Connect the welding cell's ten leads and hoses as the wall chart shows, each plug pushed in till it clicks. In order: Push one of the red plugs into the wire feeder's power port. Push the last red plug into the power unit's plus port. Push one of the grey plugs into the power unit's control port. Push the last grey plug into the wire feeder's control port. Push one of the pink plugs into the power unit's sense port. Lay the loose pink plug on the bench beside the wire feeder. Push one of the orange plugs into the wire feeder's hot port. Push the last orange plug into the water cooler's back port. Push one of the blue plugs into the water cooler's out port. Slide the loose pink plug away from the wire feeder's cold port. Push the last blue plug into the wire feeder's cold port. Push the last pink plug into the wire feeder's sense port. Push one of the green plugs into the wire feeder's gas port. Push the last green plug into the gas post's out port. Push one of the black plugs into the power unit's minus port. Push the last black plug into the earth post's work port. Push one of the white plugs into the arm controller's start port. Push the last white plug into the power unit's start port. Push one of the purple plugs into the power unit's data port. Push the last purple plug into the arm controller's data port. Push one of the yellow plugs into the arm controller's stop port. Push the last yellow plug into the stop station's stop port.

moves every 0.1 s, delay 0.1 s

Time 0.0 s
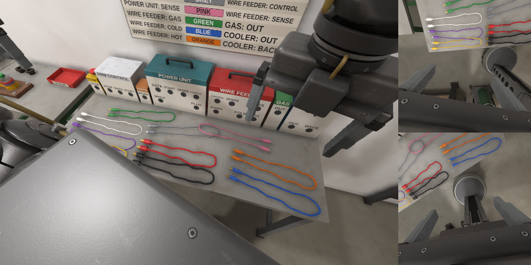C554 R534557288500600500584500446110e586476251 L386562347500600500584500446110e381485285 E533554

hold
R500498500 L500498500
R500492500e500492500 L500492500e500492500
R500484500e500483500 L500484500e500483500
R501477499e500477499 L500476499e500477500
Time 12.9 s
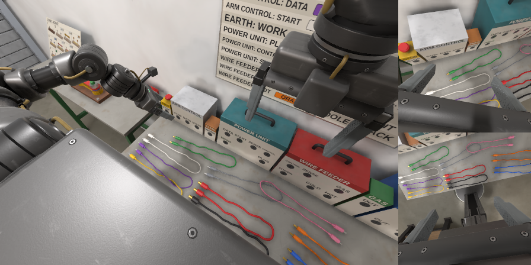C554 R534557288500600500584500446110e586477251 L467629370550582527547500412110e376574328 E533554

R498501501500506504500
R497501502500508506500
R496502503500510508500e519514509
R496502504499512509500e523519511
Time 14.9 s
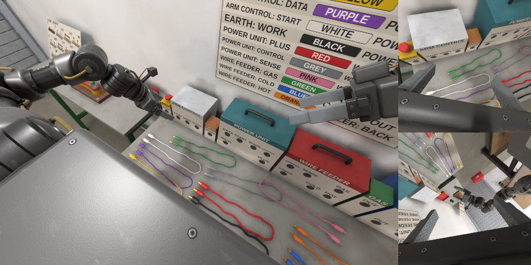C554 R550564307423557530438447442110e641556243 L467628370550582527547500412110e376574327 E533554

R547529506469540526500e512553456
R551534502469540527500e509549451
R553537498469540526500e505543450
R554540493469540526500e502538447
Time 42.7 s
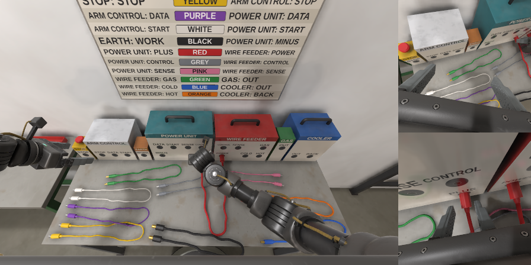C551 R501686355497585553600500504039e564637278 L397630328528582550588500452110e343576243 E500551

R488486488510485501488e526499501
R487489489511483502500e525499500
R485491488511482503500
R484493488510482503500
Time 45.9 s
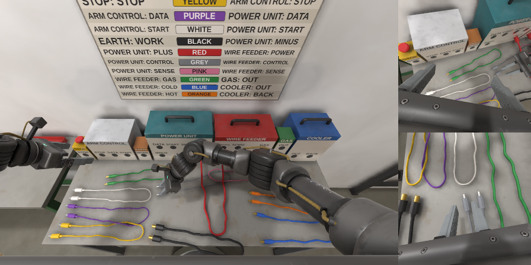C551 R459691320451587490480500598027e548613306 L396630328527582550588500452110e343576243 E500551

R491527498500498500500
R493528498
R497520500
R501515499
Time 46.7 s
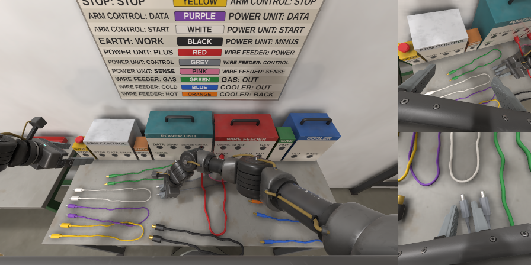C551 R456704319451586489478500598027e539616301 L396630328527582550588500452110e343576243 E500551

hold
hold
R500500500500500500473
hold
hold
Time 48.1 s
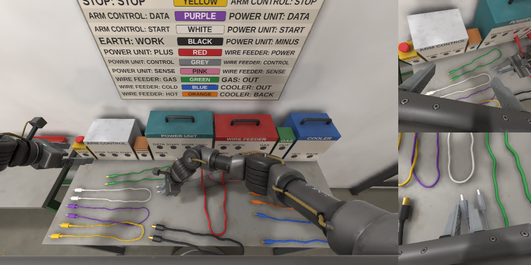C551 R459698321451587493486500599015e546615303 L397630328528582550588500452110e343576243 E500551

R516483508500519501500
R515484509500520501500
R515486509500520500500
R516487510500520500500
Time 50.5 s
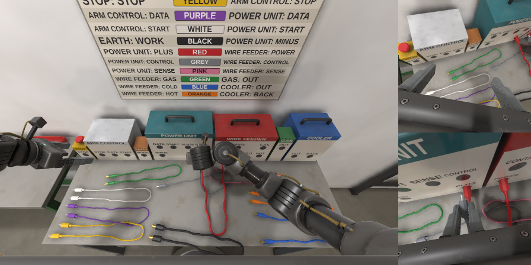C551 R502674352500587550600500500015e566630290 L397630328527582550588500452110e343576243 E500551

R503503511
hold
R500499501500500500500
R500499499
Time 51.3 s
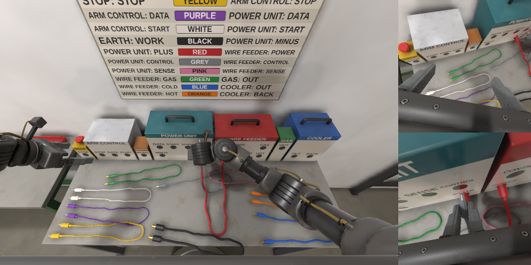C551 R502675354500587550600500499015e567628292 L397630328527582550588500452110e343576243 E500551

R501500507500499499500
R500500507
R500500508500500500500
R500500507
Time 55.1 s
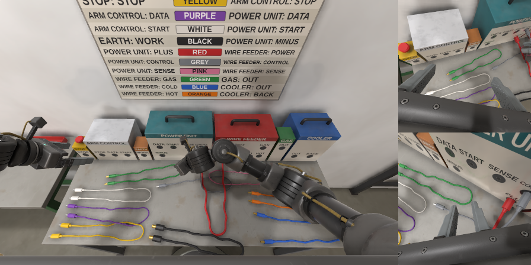C551 R478672340458583537566500576027e569625296 L397630328527582550588500452110e343576243 E500551

R483511491501480501500
R483511491501480502500
R484512491500480502500
R484512491500480502500
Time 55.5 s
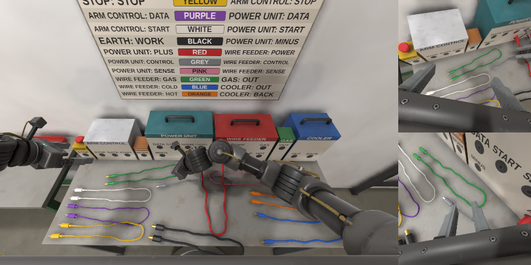C551 R472676337449582526545499590027e568623298 L397630328527582550588500452110e343576243 E500551

R484513491500481502500
R484513491500481502500
R484514491500480501500
R484514492500480502500
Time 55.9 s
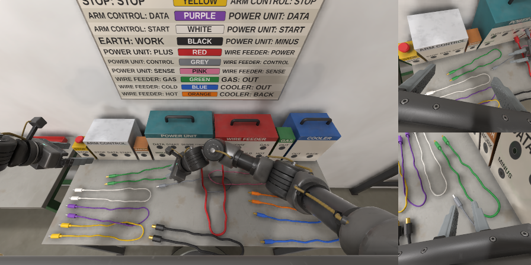C551 R465681333442580511518500598027e563621301 L396630328527582550588500452110e343576243 E500551

R485516492500481502500
R488518492500482501500
R490517494500484501500
R495510496500490501500
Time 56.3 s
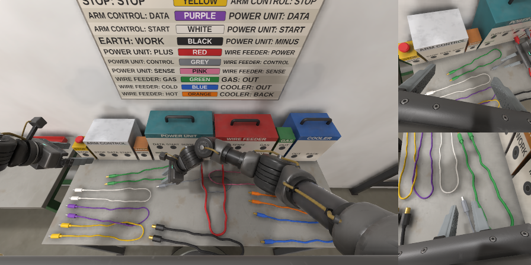C551 R459688330439579494490500599027e552617304 L397630328527582550588500452110e343576243 E500551

R498503499
hold
hold
hold
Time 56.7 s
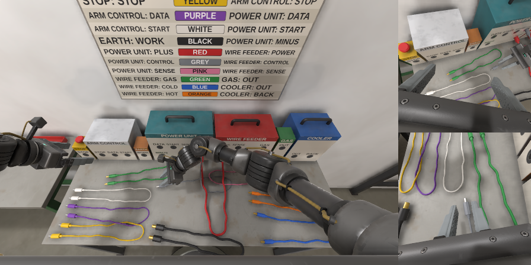C551 R457691329439578488481500598027e547614305 L397630328527582550588500452110e343576243 E500551

hold
R498504499507500501497
R496507499514500502500
R496508497517500503500e519516488
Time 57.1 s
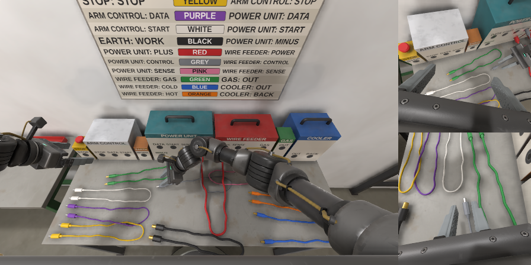C551 R457691329439579491481496598027e549616304 L397630328528582550588500452110e343576243 E500551

R497507499518500503500
R497508500518500504500
R498510500516500503500
R499512500510500502500
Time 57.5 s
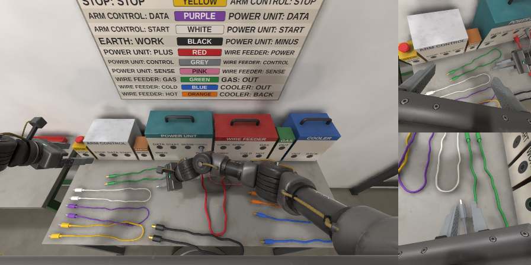C551 R455695329435575512482469593024e556623298 L396630328527582550588500452110e343576243 E500551

R500515500
R500514501
R500512500
R500508500
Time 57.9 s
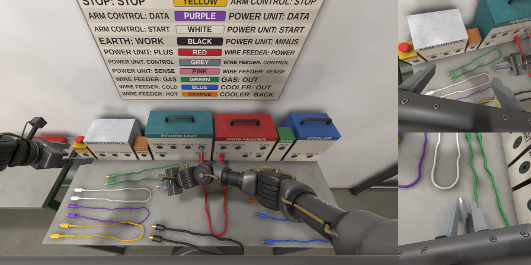C551 R455701329434573517482463591024e554625295 L397630328527582550588500452110e343576243 E500551

R500504499
R500502499501500500500
R501502499500500500500
R501501498496500499500
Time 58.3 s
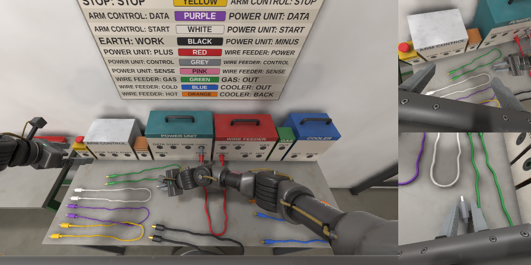C551 R455703329434573517482463591024e554626295 L397630328527582550588500452110e343576243 E500551

R501499498491500498500
R500500499486500497500
R500502502483500497500
R499503502481500496500
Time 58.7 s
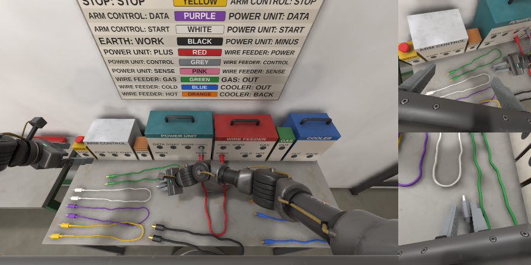C551 R455703328436577506481477595024e547622298 L396630328527582550588500452110e343576243 E500551

R499504502481500496500
R499502501488500497500
hold
R502500500
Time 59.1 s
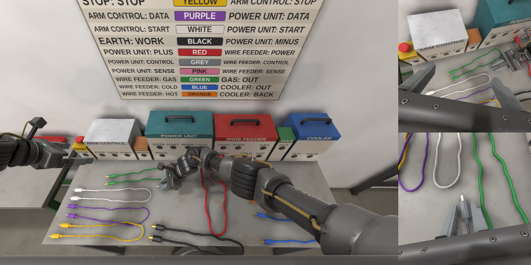C551 R455704329440579490481498598024e534614300 L397630328527582550588500452110e344576243 E500551

R502499500500500500476
hold
hold
hold
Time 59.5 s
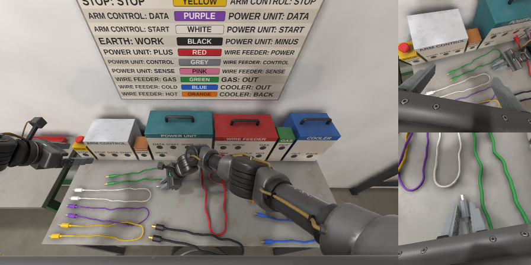C551 R455704329440579490481498598016e533614300 L396630328527582550588500452110e343576243 E500551

hold
R500495499
R502488497
R505481496500504500500e536508506
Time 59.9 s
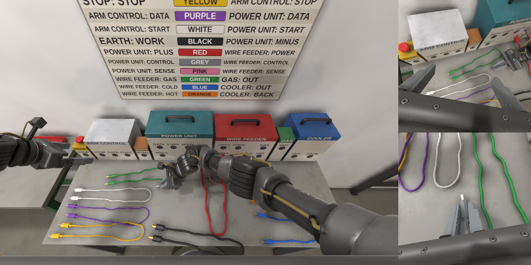C551 R455703329440579490481498598015e535614300 L397630328528582550588500452110e344576243 E500551

R508478497499507501500e541510504
R506484498499506501500
R503493499
hold
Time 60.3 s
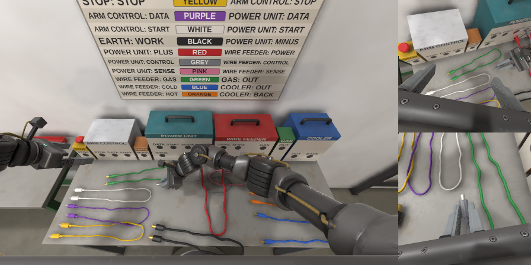C551 R457696328439579494488498599015e548618302 L396630328527582550588500452110e343576243 E500551

hold
hold
hold
R508489500500507500500
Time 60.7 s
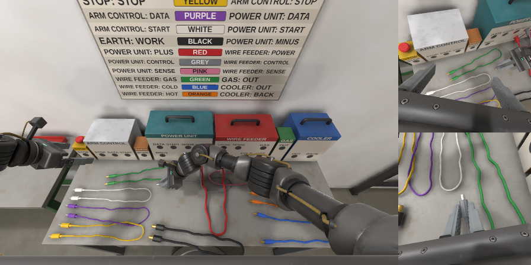C551 R457696328439579494488499599015e549618302 L397630328528582550588500452110e344576243 E500551

R515478500500515500500
R523475500501519500500
R525477500500519501500
R527481501500519500500
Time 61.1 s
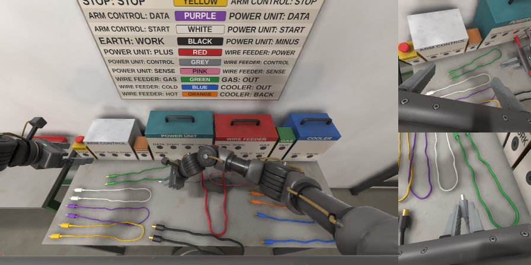C551 R462689328439579505505498600015e561622299 L397630328528582550588500452110e343576243 E500551

R527483502500519500500
R527485503500519500500
R528487504499520500500
R528488504500520500500e524506488
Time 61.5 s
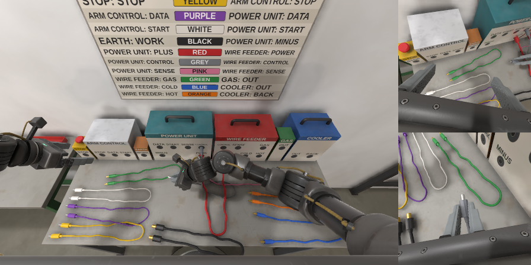C551 R473681329442579521531498595015e574626294 L397630328528582550588500452110e343576243 E500551

R528489504500519500500
R528490504500519500500
R529491505500519500500
R530492507500519500500
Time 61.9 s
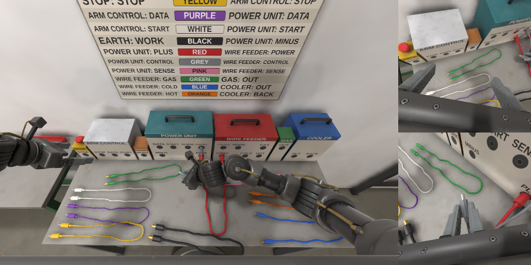C551 R485676330450579535557499582015e583629289 L396630328527582550588500452110e343576243 E500551

R529493507500519500500
R530493507500519500500
R530494507500519500500
R531495509500519500500
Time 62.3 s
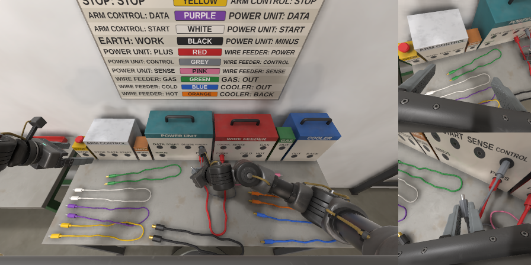C551 R499673334463579549579499561015e591631281 L397630328528582550588500452110e343576243 E500551

R531495510500519500500e513498494
R531496511500519500500
R531497513500519500500
R531499515500519500500
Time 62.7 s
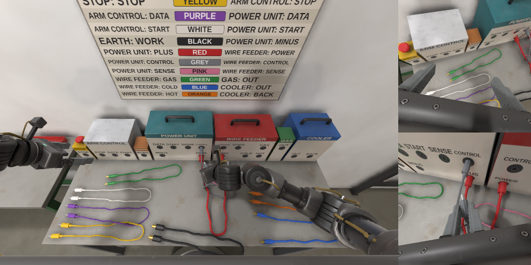C551 R510671337475579556591500541015e595631279 L397630328527582550588500452110e343576243 E500551

R531500518501519500500
R528503521500519500500
R526505523500518500500
R519506522500514500500
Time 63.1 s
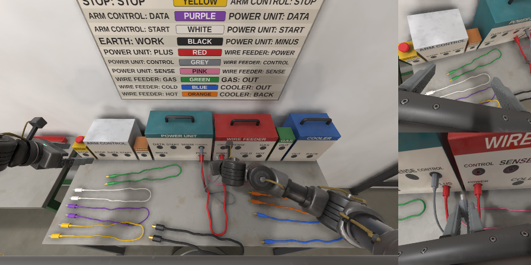C551 R523672346493579561599500511015e597629280 L396630328527582550588500452110e343576243 E500551

R513506521501509499500
R506506516500504500500
R503505512
R501503506500500500500
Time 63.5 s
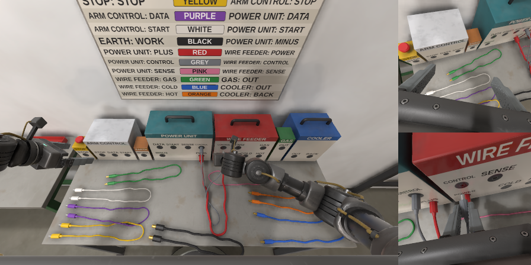C551 R528674353500579562600500500015e596628283 L397630328527582550588500452110e343576243 E500551

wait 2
R500500500
hold
R500500501
R500499503
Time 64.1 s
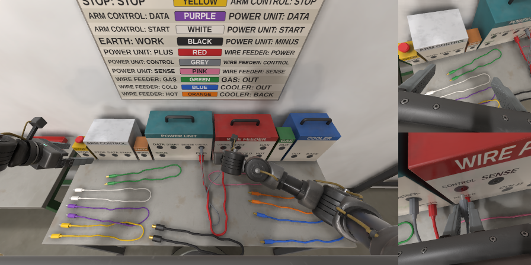C551 R528675355500579562600500500015e596628284 L397630328527582550588500452110e343576243 E500551

R501499505
R501499506
R500500507
R500500508
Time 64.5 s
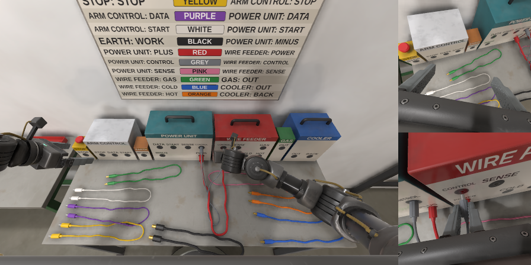C551 R529675356500579561600500500015e595628284 L397630328527582550588500452110e343576243 E500551

R500500508
R500499505
hold
hold
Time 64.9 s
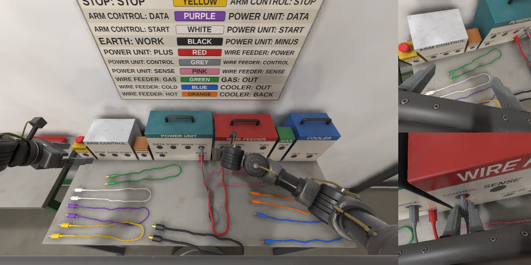C551 R528675359501579561600499500015e594628285 L396630329527582550588500452110e343576244 E500551

hold
hold
hold
R500500507
R500500512
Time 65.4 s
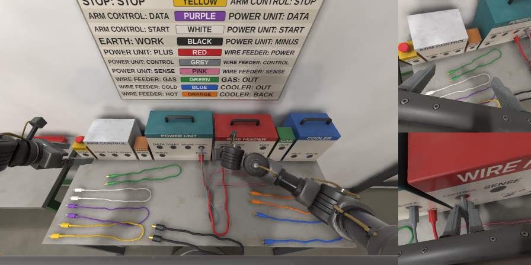C551 R528675359501579561600499500015e594628284 L396630329527582550588500452110e343576244 E500551

R500500512
R500500511
hold
hold
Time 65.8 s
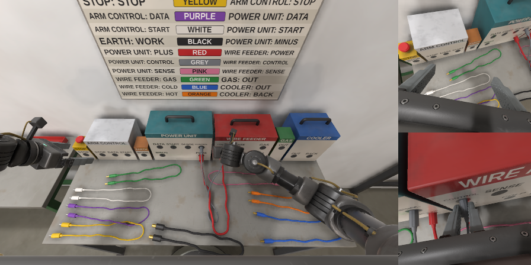C551 R528675362501579561600499500015e592629286 L396630329527582550588500452110e343576244 E500551

R500500505
R500500501501500501516
hold
hold
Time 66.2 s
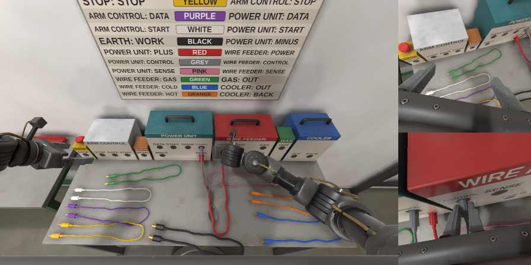C551 R528675361500579561600500499027e592629284 L397630328527582550588500452110e343576243 E500551

hold
R500497497
R500489492
R502480487500501500500
